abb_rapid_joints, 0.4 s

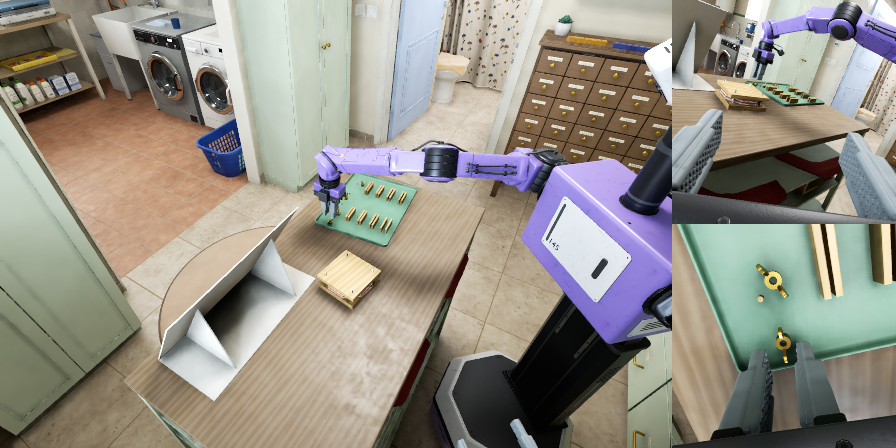R joints 101 2 -56 51 -146 85 62, 606 -492 55, 1 0 -100, -75 67 -1, 22. L joints 118 72 29 91 50 -95 90, 467 285 162, 8 -100 6, -99 -7 13, 94. Torso joints 777. Base. Camera 771 449 868, -14 -73 -67, -98 20 -1
T_ROB_R: MoveAbsJ [101.0,2.3,-56.2,50.6,-146.1,85.2,62.5], vmax, fine, tool0;
T_ROB_R: g_MoveTo 21.8;
T_ROB_L: MoveAbsJ [117.5,72.0,28.6,90.8,50.1,-94.8,89.7], vmax, fine, tool0;
T_ROB_L: g_MoveTo 94.0;
Set_torso [776.6];
Set_base [0.0,0.0,0.0];

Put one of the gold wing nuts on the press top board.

T_ROB_R: MoveAbsJ [99.5,3.5,-55.9,48.7,-145.9,85.5,62.6], vmax, fine, tool0;
T_ROB_R: g_MoveTo 15.8;
T_ROB_L: MoveAbsJ [117.5,72.0,28.6,90.8,50.0,-94.7,89.6], vmax, fine, tool0;
